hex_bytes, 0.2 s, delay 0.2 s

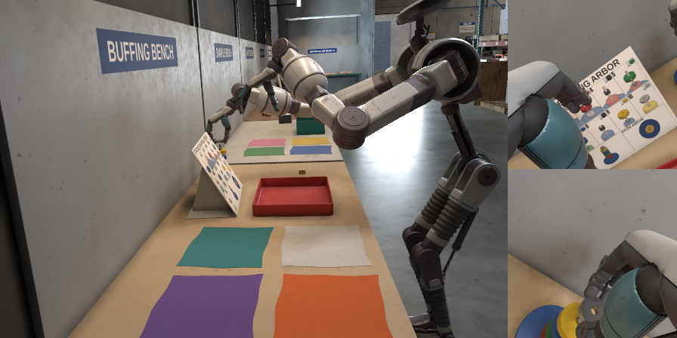R -190 389 2186, 0 100 0, -100 0 9, 31, tips 22 31 153, 30 82 155, 6 82 154. L 11 210 1861, 0 100 0, 100 0 -9, 119, tips 22 14 152, 30 -130 154, 6 -130 154. Base. Camera 586, -1 24 97, 100 5 0

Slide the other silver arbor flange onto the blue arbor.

805803803800800800DDD800800800800800800800800800800800800800800800000800800800800800800800800800800800800
